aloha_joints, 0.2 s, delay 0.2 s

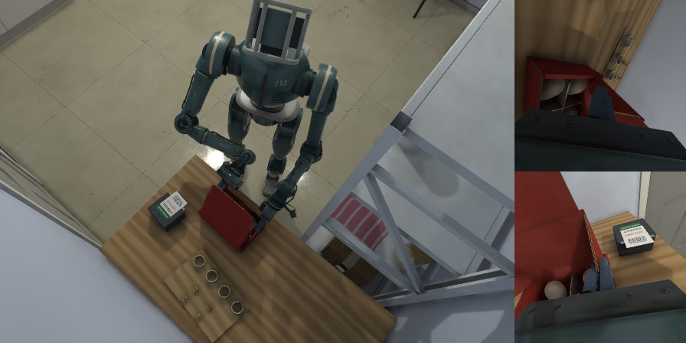R joints 49 13 -84 97 -17 -107 99, 511 -65 149, 83 -40 -39, -45 -89 -5, 3. L joints 21 7 -11 101 17 -71 91, 589 154 154, 71 -25 -66, 65 -12 75, 0. Torso joints 503. Base. Camera 984 169 1671, -38 -6 -92, -32 95 7
[0.368, 0.124, -0.185, 1.759, 0.289, -1.248, 1.583, 0.00, 0.848, 0.222, -1.465, 1.699, -0.294, -1.860, 1.726, 0.03, 0.503, 0.000, 0.000, 0.000]

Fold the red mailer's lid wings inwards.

[0.235, 0.140, -0.162, 1.785, 0.313, -1.054, 1.535, 0.00, 0.795, 0.192, -1.630, 1.567, -0.544, -1.860, 1.853, 0.03, 0.503, 0.000, 0.000, 0.000]
